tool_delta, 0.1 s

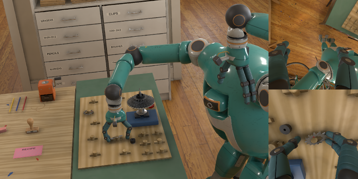R -154 1064 1545, -1 100 0, -100 -1 -5, 69, tips 0 -44 146, 12 42 146, -12 42 146. L 269 622 1127, 0 100 0, -42 0 91, 126, tips 0 75 145, 12 -74 147, -12 -74 147. Base. Camera 1092, -3 47 88, 100 7 0

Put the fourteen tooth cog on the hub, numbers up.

R501497500500500500501t500500500i500500500m500500500 L500500500 B500500500
